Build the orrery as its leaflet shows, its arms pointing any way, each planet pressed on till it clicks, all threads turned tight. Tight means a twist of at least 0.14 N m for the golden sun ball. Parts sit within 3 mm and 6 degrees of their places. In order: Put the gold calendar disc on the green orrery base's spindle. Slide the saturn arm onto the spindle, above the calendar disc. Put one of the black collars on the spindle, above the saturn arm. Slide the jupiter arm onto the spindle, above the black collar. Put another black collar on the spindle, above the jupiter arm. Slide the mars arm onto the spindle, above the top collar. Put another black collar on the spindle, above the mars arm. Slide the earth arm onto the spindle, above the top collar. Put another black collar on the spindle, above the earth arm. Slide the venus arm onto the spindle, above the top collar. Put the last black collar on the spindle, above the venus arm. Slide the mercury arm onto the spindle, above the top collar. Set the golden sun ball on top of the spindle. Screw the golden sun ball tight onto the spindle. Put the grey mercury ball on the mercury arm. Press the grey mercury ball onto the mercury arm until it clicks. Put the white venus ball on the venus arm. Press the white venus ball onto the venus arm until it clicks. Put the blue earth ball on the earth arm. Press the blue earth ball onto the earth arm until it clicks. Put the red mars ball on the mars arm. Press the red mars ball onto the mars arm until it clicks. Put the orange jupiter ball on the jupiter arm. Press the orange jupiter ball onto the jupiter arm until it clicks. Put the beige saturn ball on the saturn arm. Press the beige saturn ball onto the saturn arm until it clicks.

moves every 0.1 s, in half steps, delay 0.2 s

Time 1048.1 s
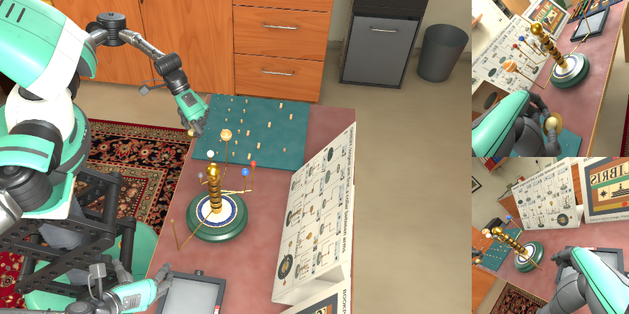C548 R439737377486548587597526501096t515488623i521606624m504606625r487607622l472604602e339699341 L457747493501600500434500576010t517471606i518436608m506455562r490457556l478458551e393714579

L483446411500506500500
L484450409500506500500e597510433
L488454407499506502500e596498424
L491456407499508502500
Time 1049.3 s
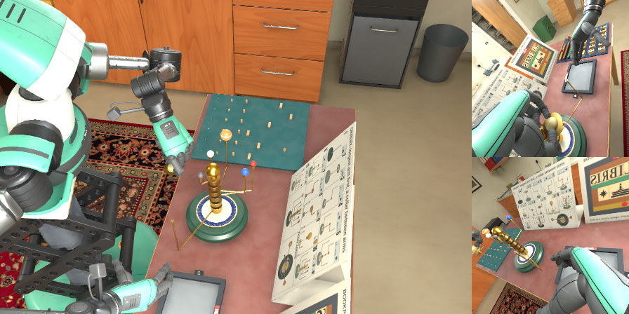C548 R439737377486548587597526501096t515488623i521606624m504606625r487607622l472604602e339700341 L454720432500600501446499584010t517471606i518436608m506455562r490457556l478458551e441712527

L516498399498506499500
L509508411498506499500e506464433
L493518437e505462465
L482522465e503472487
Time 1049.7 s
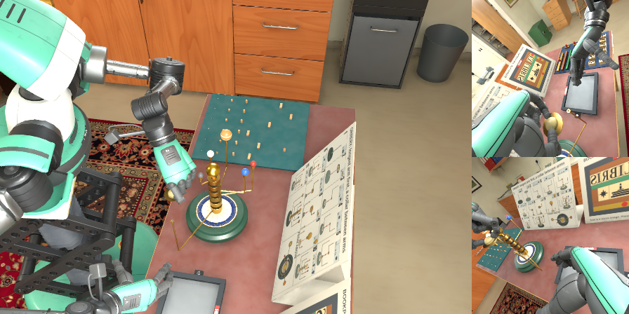C548 R439737377486548587597526501096t515488623i521606624m504606625r487607622l472604602e339700341 L456720410500600501450499587010t517471606i518436608m506455562r490457556l478458551e443706509

L487516487e501488498
Le500494503
hold
hold
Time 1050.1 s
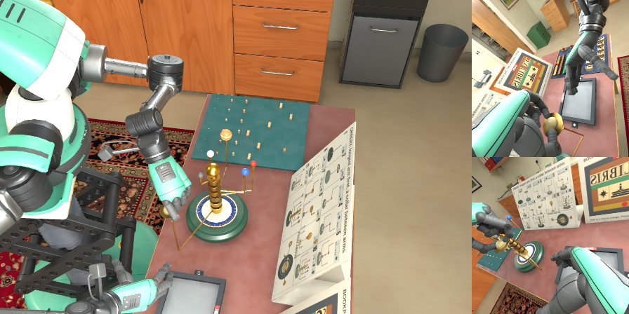C548 R439737377486548587597526501096t515488623i521606624m504606625r487607622l472604602e339699341 L454723406500600501450500587010t517471606i518436608m506455562r490457556l478458551e444702507

hold
L500508500
L498514499e502490504
L500516497e503482505
L500514497e503484505
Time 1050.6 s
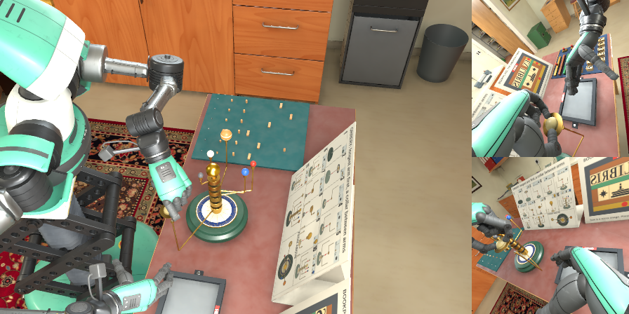C548 R439737377486548587597526501096t515488623i521606624m504606625r487607622l472604602e339699341 L454724405500600500450500587010t517471606i518436608m506455562r490457556l478458551e444702508

L501512498e500492503
L503512500e499498502
L504510498e500494503
L504512498e502488504
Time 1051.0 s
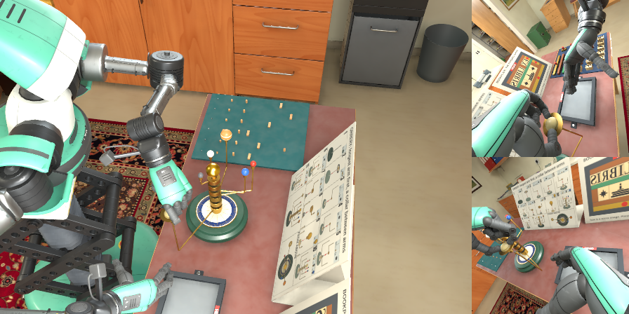C548 R439737377486548587597526501096t515488623i521606624m504606625r487607622l472604602e339699341 L454726405500600500450500587010t517471606i518436608m506455562r490457556l478458551e444700508

L503510500e502484504
L500508500e502484504
L499506502e502490504
Lt501497499i501506497
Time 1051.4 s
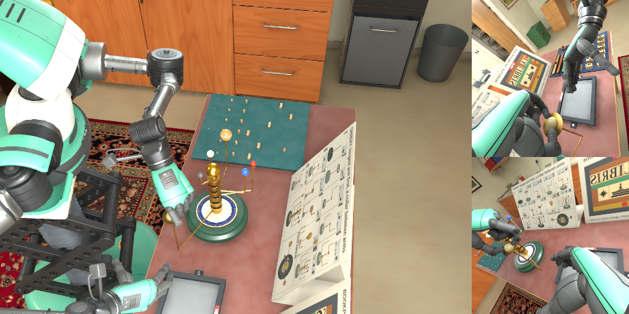C548 R439737377486548587597526501096t515488623i521606624m504606625r487607622l472604602e339699341 L455728405500600500450500587010t517471606i518436608m506455562r490457556l478458551e444698509

hold
hold
hold
Li500504498
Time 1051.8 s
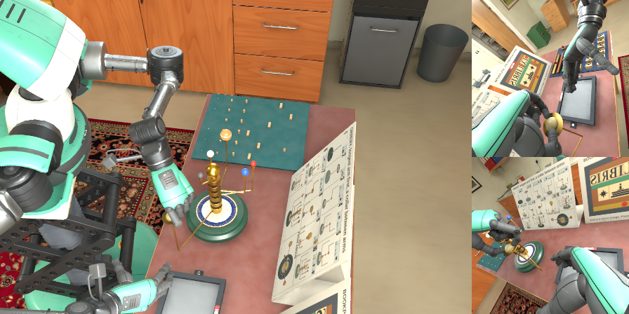C548 R439737377486548587597526501096t515488623i521606624m504606625r487607622l472604602e338700341 L454728405500600500451500587010t518471607i518436608m506455562r490457556l478458551e444697509

Lt500499499i500502499
Lt500501500i500499500
Lt500502500i500498500
hold
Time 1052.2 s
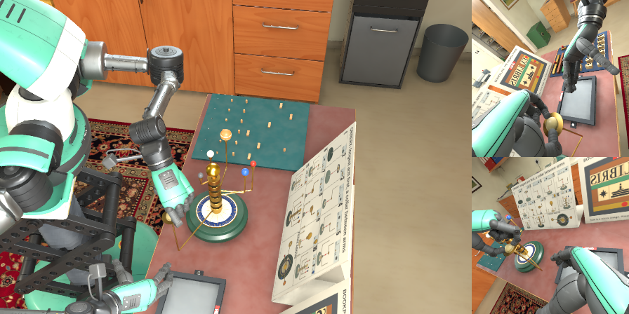C548 R439737377486548587597526501096t515488623i521606624m504606625r487607622l472604602e339700341 L455728405500600500450500587010t518471607i518436608m506455562r490457556l478458551e444698509

Lt500502500
L500500500
L500488500i500499500
L498478499t499497500i500502500m500501512r500503510l501503509
L498484499t499495500i500505500
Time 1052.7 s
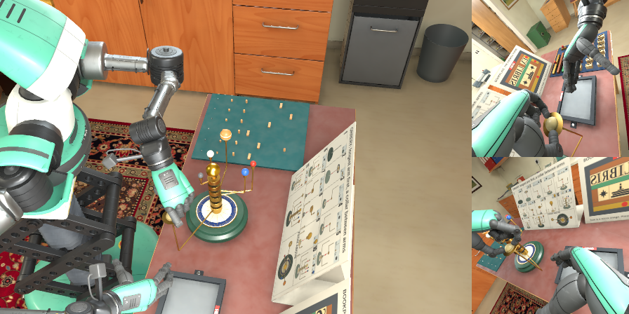C548 R439737377486548587597526501096t515488623i521606624m504606625r487607622l472604602e339700341 L455727405500600500450500587014t518474607i518435608m506455562r490457556l478458551e444697509

L500496500t499495500
L500504500t500496500i501505500r500500503
L500506500i501505500
L499506502t500498500i501505500
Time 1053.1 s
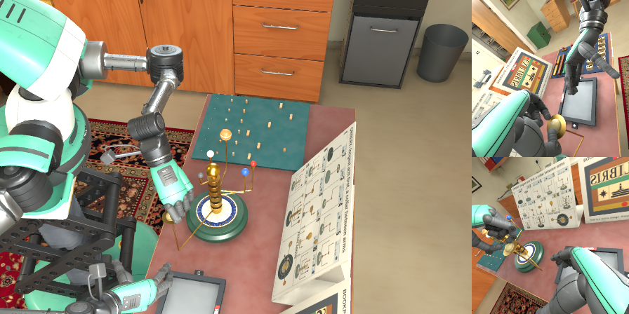C548 R439737377486548587597526501096t515488623i521606624m504606625r487607622l472604602e339700341 L454725405500600500450500587006t517469607i518439608m506457574r490460566l479461559e444696509

L500506500t500498500i500505500
L497510495501500498500t500497500i500505500e499488494
L494516492507500495500t500496500i500505500e499476486
L493518489509500495500e498472483
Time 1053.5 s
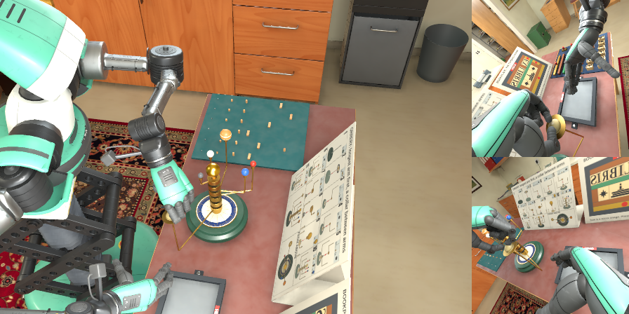C548 R439737377486548587597526501096t515488623i521606624m504606625r487607622l472604602e338700341 L454726404501600500451500587000t518466607i519445608m506457574r490460566l479461560e444696509

L492518488509500495500t500496500e498474480
L492518488508500494500e498474480
L493520489507500495500t500496500e497474482
L495520493504500498500t500496500e498480490
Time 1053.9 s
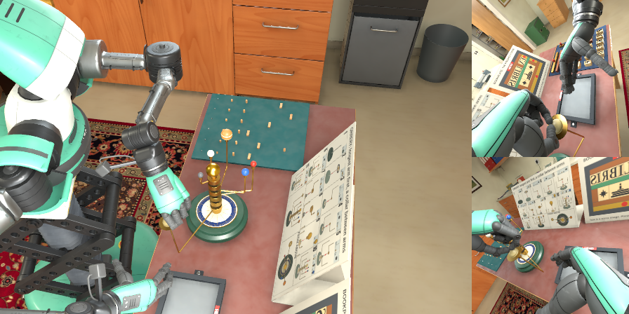C548 R439737377486548587597526501096t515488623i521606624m504606625r487607622l472604602e339699341 L453729402505600507450496587000t517462607i519448608m506457574r490460566l479461560e444690504

L498520499t500495500e498484499
L502522501e500494503
L503524503t501494496i501506497m500500499r500500499l500499499e502504501
L502524504t503487492i503513492m500500497r500500497l500500498
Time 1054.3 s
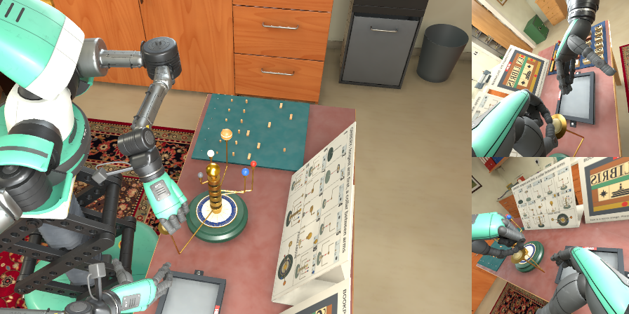C548 R438737377486548587597526501096t515488623i521606624m504606625r487607622l472604602e339699341 L452730401506599508450496587000t517461607i519447608m506456574r490460566l479461560e444686503

Lt503482487i504518488l501500497
Lt503484491i503516491m500500497r500500497l501500497
L502520501503500500500i503515491m500500497r500500497
Lt501501503i500500503m500500503r500500503l500500503
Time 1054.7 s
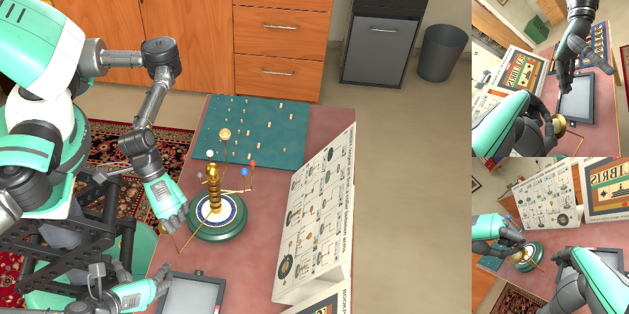C548 R438737377486548586597526501096t515488623i521606624m504606625r487607622l472604602e339700341 L452731401506600508450496587000t517459604i520449605m506456571r490460563l479461557e444687503

L502522501t500499502
hold
L503524503
hold
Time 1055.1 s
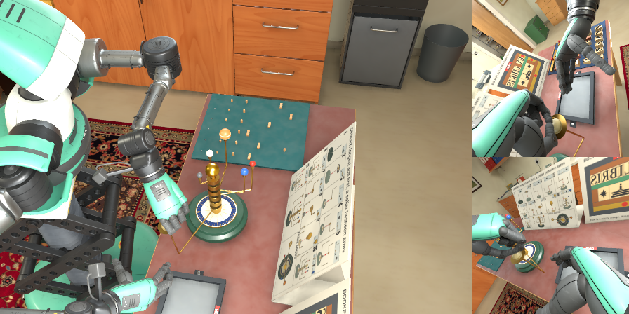C548 R438737377486548586597526501096t515488623i521606624m504606625r487607622l472604602e339700341 L452731401506599508450496587000t517460604i520449606m506456574r490460566l479461560e444687503

hold
L500516503t501500501i500501501
L500506503502500501500t502493497i501507497m500500497r500499498l500500498e497480503
L506496508496500505500t503486492i502513492r500500497e499472517
L510486513491500505500t503484491i503514491m500500497l501500497e500474531
L510480519489500507500t503483490i503514490m500500497r500500497l501499497e501484540
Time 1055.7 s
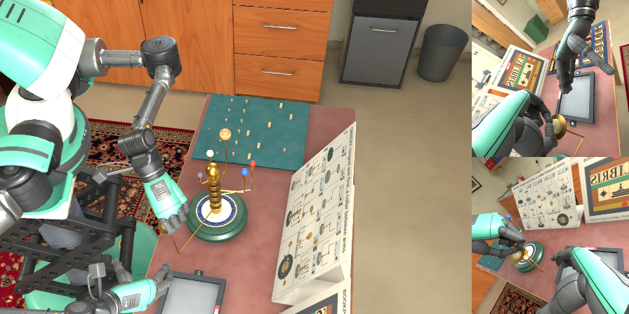C548 R439737377486548587597526501096t515488623i521606624m504606625r487607622l472604602e339699341 L452730401505600508450495587000t517460604i520449606m506456573r490459565l479461559e444684504

L512472520488500508500i503514490l501500498
L509462518t502491495i501507494m500500499r500500499l501500500
L507454516t501504500i499493500m500500502r500500502l500500502
L516454537t500515501i498482501m500500505r500499503l500500503
